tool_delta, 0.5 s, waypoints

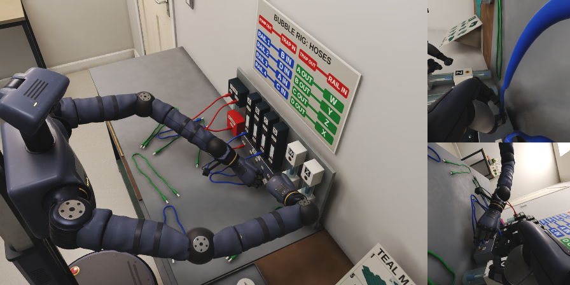R 210 1006 773, 17 80 58, -67 -34 66, 11, tips 17 29 106, 17 66 108, 7 44 74, -10 40 66, -22 39 59. L 173 1115 903, 66 68 32, -43 0 90, 1, tips 15 -36 123, 17 -57 125, 7 -45 62, -11 -44 55, -22 -42 51. Base. Camera 1157, 0 71 71, 100 0 0

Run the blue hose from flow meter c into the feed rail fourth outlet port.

R500501500500500500501t501499500i500501500m500500500r500501499l500500499 L496500504500500500499t502488496i501511496m500500501r500500500l501501500 B500500500
